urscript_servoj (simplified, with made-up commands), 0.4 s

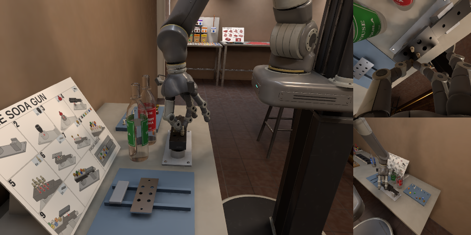R joints -46 26 -23 129 10 41 123, 400 167 126, -11 -2 -99, -60 -80 8, 2, tips 0 -14 176, 30 94 176, 0 11 178, -30 95 176. Torso joints 761. Base. Camera 298 879 451, 15 -91 -39, -98 -17 2
servoj([-0.8011, 0.4571, -0.4046, 2.2447, 0.1711, 0.7133, 2.1543])
rq_move(252)
set_thumb([0.000, -0.014, 0.176])
set_index([0.030, 0.094, 0.176])
set_middle([0.000, 0.011, 0.178])
set_ring([-0.030, 0.095, 0.176])
set_torso([0.761])
set_base([0.000, 0.000, 0.0000])

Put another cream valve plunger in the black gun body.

servoj([-0.7883, 0.4818, -0.3905, 2.2430, 0.1969, 0.6880, 2.1452])
rq_move(255)
set_thumb([0.000, -0.007, 0.173])
set_middle([0.000, 0.000, 0.174])
set_ring([-0.030, 0.094, 0.177])
set_base([0.000, 0.000, 0.0005])
